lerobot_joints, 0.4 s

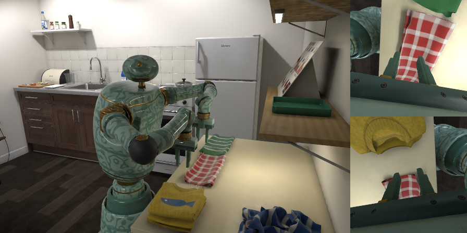R joints 98 43 -81 131 133 -119 38, 383 -151 895, -5 0 -100, -100 0 5, 36. L joints 112 44 -96 131 128 -103 28, 389 150 896, -4 -1 -100, 100 0 -4, 36. Torso joints 215. Base. Camera 721 -1098 1392, -35 90 -27, 93 36 -2
{"right_j1.pos": 97.9, "right_j2.pos": 43.4, "right_j3.pos": -81.4, "right_j4.pos": 131.3, "right_j5.pos": 132.6, "right_j6.pos": -118.7, "right_j7.pos": 38.0, "right_grip.pos": 32, "left_j1.pos": 112.0, "left_j2.pos": 43.8, "left_j3.pos": -96.4, "left_j4.pos": 130.7, "left_j5.pos": 128.2, "left_j6.pos": -103.0, "left_j7.pos": 28.3, "left_grip.pos": 33, "t1.pos": 215.4, "forward.pos": 0.0, "left.pos": 0.0, "turn_left.pos": 0.0}

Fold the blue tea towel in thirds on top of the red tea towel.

{"right_j1.pos": 97.9, "right_j2.pos": 43.5, "right_j3.pos": -81.3, "right_j4.pos": 131.5, "right_j5.pos": 132.6, "right_j6.pos": -118.7, "right_j7.pos": 38.0, "right_grip.pos": 32, "left_j1.pos": 112.1, "left_j2.pos": 43.7, "left_j3.pos": -96.4, "left_j4.pos": 130.8, "left_j5.pos": 128.3, "left_j6.pos": -103.0, "left_j7.pos": 28.5, "left_grip.pos": 33, "t1.pos": 215.4, "forward.pos": 3.7, "left.pos": -113.7, "turn_left.pos": -0.1}
